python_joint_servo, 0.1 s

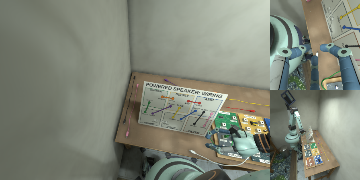R joints 53 15 141 30 58 -33, 177 -87 204, -1 63 -78, 70 -55 -45, 27, tips 0 -21 146, 19 11 146, -19 10 147. Torso joints 316. Base. Camera 37 224 754, 53 11 -84, 20 -98 0
arm.servo_j([0.926, 0.262, 2.469, 0.517, 1.019, -0.576])
arm.gripper.move(0.027)
arm.move_thumb(0.000, -0.021, 0.146)
arm.move_index(0.019, 0.011, 0.146)
arm.move_middle(-0.019, 0.010, 0.147)
torso.move(0.316)
base.move(0.000, 0.000, 0.000)

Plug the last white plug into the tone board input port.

arm.servo_j([0.998, 0.372, 2.463, 0.537, 0.938, -0.364])
